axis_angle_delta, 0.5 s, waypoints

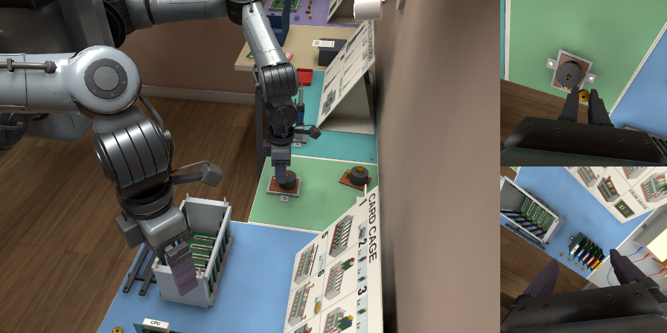R 415 -402 331, 4 0 -100, 76 -65 3, 94. L 508 85 78, 0 0 -100, 18 -98 0, 21. Base. Camera 625 -726 825, -18 73 -66, 98 21 -3

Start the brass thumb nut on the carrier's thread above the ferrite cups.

right position: 0.0 0.0 -0.1
left position: 1.6 3.6 0.7; rotation: 0.00 0.01 1.00 11.6; gripper: 1.7
base: 0.0 0.0 0.0
